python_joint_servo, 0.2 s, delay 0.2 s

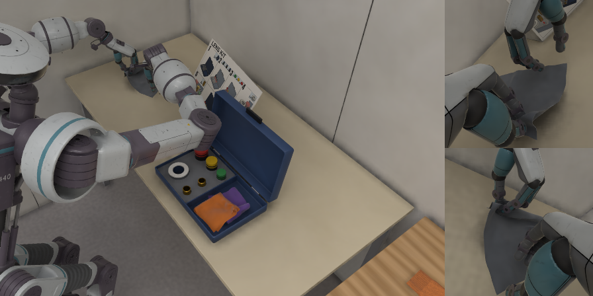R joints 95 20 -72 84 56 -61 18, 830 105 55, -1 -1 -100, 73 68 -1, 44, tips 21 26 153, 30 90 155, 6 90 155. L joints 102 49 -79 78 98 -53 -33, 861 265 57, 1 0 -100, -59 81 0, 0, tips 21 -52 152, 30 -68 154, 6 -64 153. Torso joints 416. Base. Camera -426 -903 1263, 62 32 -72, 47 -88 2
right.servo_j([1.663, 0.356, -1.253, 1.464, 0.983, -1.071, 0.311])
right.gripper.move(0.044)
right.move_thumb(0.021, 0.026, 0.153)
right.move_index(0.030, 0.090, 0.155)
right.move_middle(0.006, 0.090, 0.155)
left.servo_j([1.775, 0.850, -1.383, 1.356, 1.715, -0.918, -0.575])
left.gripper.move(0.000)
left.move_thumb(0.021, -0.052, 0.152)
left.move_index(0.030, -0.068, 0.154)
left.move_middle(0.006, -0.064, 0.153)
torso.move(0.416)
base.move(0.000, 0.000, 0.000)

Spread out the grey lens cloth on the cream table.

right.servo_j([1.646, 0.330, -1.256, 1.408, 0.982, -1.034, 0.274])
right.move_thumb(0.022, 0.025, 0.153)
right.move_index(0.030, 0.090, 0.154)
right.move_middle(0.006, 0.090, 0.154)
left.servo_j([1.776, 0.858, -1.391, 1.367, 1.699, -0.905, -0.539])
left.move_thumb(0.023, -0.068, 0.146)
left.move_index(0.030, -0.056, 0.149)
left.move_middle(0.006, -0.062, 0.151)
